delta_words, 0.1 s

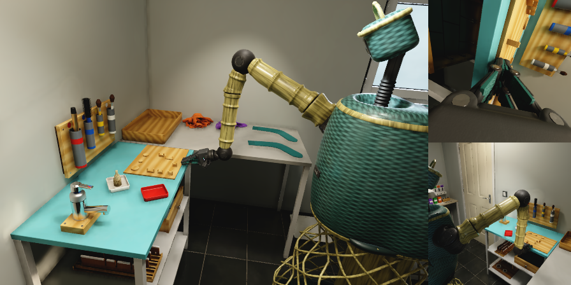R -116 710 1330, -93 34 11, -33 -94 5, 0. Base. Camera 731, 3 40 91, 100 -7 0

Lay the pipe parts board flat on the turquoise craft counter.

R right 4 up 4 near 2 tipaway 0 B500500500
